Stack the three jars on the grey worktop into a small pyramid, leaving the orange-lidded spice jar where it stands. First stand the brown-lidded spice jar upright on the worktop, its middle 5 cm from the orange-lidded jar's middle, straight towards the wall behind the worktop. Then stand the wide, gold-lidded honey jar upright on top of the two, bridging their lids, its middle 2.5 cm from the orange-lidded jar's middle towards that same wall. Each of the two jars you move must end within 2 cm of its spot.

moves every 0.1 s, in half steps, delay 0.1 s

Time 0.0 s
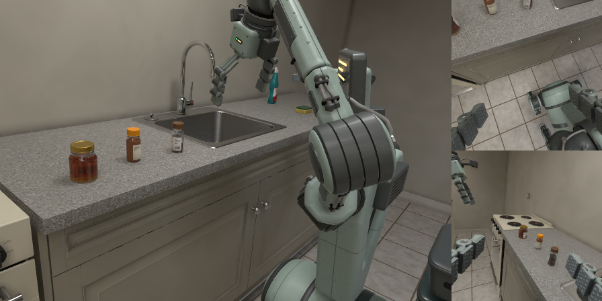C518 R566529523408507462462508592116e622603581 L511531433487590542575481563116e541531346

hold
L497504510
L490508524500500503500
L479516547501500504500
L471524570502500506500
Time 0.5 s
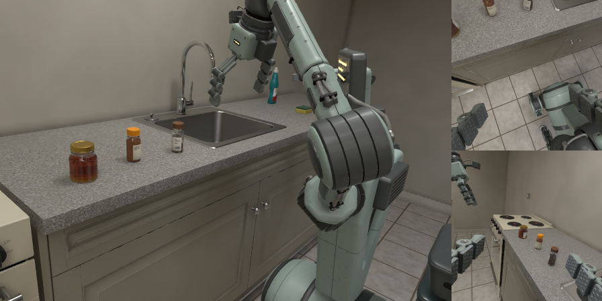C518 R566529523408507462463508592116e622603581 L508533438486590542576483563116e540528348

L464530584502500506500
L462532591500500507497
L463532593501500509500e456472548
L461532594503500508491e444480549
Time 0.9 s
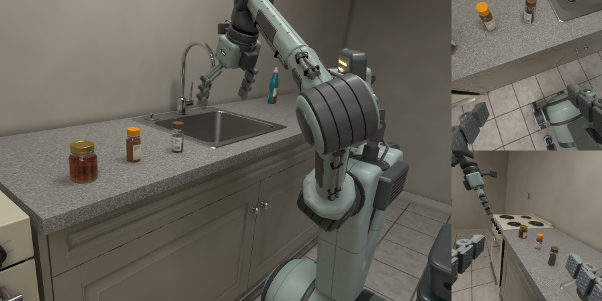C518 R566529523408507462463508592116e622603581 L501540458481589541576487563113e534520358

L458534593505500507500e446480555
L461534594503500508486e438488558
L463532593503500508500e439490563
L460534592503498508485e440494567
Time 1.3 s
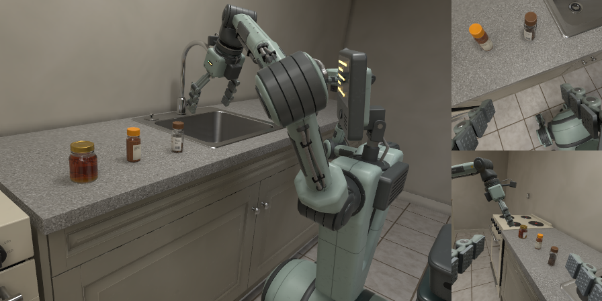C518 R566529523408507462463508592116e622603581 L493547476477588541577490563096e525517369

L460532592504500509500e435502571
L459532595504500509492e433512575
L461532594504500509500e436516580
L461534594504500509500e439522580
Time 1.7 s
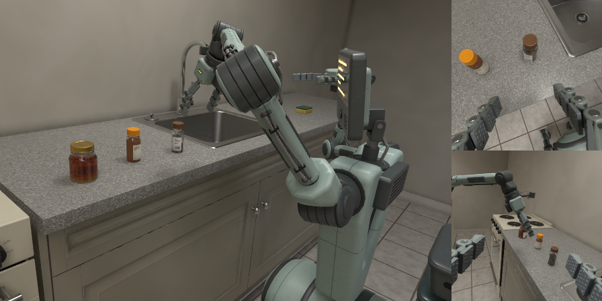C518 R566529523408507462463508592116e622603581 L483555499470586542577495564082e508517390

L460534589504500509500e448522579
L461538584503500510500e453528575
L470538565503500508500e458532559
L479532539503500505500e470526534
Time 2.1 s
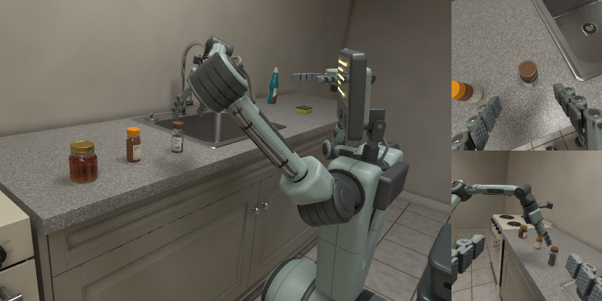C518 R566529524408507462463508592116e622603581 L476563517465583543577500564082e497523406

L487520519e486514515
Le495506503
hold
hold
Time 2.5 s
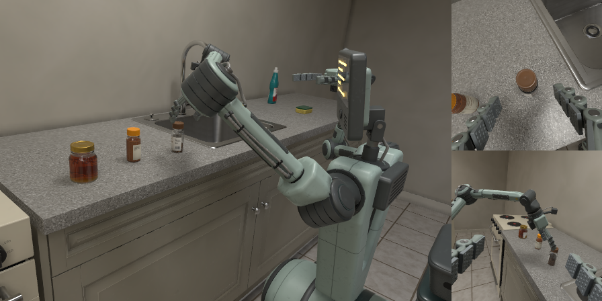C518 R566529523408507462463508592116e622603581 L474566520464582544577500564082e496525408

L498502501
L495510506
L489522513
L482536523
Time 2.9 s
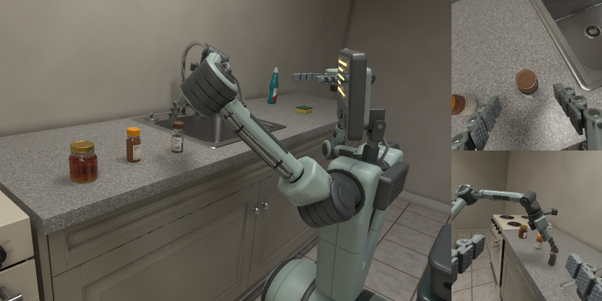C518 R566529523408507462462508592116e622603581 L473568521464582544577500564082e495525409

L478546531
L480546527e485516528
L482538520500500500471e482522520
L489528515e484522516
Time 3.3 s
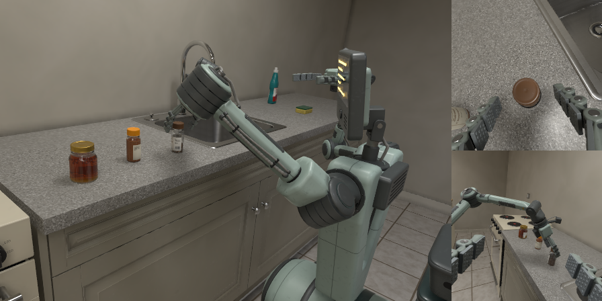C518 R566529523408507462463508592116e622603581 L468578527464583543577500564082e492529415

L494520512e488518511
L496510505
hold
L500500500
